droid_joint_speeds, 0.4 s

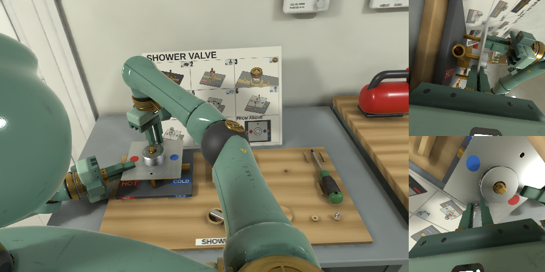R joints 92 -2 -66 48 112 -128 -140, 616 -25 91, 1 -2 -100, -78 62 -2, 17. L joints 53 45 -66 106 -19 12 -22, 528 33 77, 42 -91 0, 0 0 100, 4. Torso joints 265. Base. Camera -15 -179 599, 78 2 -62, -1 -100 -5

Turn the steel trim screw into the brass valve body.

[0.00, 0.00, 0.00, 0.01, 0.01, -0.01, 0.00, 1.00, 0.00, 0.00, 0.00, 0.00, 0.00, 0.00, 0.00, 1.00, 0.000, 0.000, 0.000, 0.000]
